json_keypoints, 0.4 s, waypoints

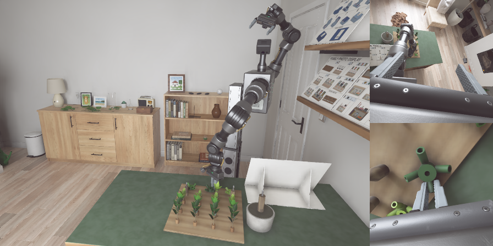R -97 -564 829, 0 0 -100, -85 53 0, 13. L 30 -176 1772, -32 -74 -59, -93 13 35, 110. Base. Camera 248 -1785 1627, -39 87 -29, 91 41 1
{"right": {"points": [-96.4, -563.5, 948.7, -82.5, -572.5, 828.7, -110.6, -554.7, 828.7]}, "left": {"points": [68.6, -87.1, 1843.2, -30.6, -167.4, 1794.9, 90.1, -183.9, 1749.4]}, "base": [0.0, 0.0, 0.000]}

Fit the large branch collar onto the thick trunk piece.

{"right": {"points": [-96.5, -563.6, 959.4, -88.2, -569.0, 839.4, -105.2, -558.4, 839.4]}, "left": {"points": [68.9, -87.3, 1843.2, -30.4, -167.5, 1794.9, 90.3, -184.0, 1749.4]}}
